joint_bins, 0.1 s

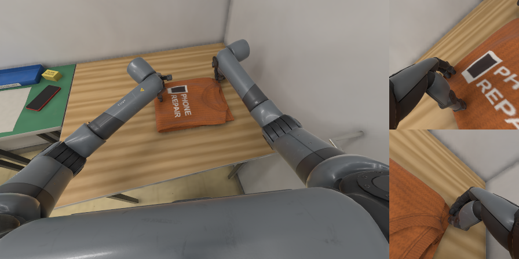R joints 41 19 -20 66 23 -67 16, 725 -198 18, -8 -1 -100, 99 11 -8, 5, tips 17 36 123, 24 56 124, 6 59 125, -13 53 121. L joints 38 30 -44 90 23 -71 53, 654 101 27, -4 -6 -100, -100 -1 4, 76, tips 17 -1 124, 28 -93 124, 6 -93 125, -17 -93 121. Torso joints 626. Base. Camera 116 -7 564, 50 -5 -86, -10 -99 0

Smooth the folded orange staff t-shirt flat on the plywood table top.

128 128 128 128 128 128 128 20 128 128 128 128 128 128 128 128 128 128 128 128 128 128 128 128 128 128 128 202 128 128 128 128 128 128 128 128 128 128 128 128 128 128 128 128
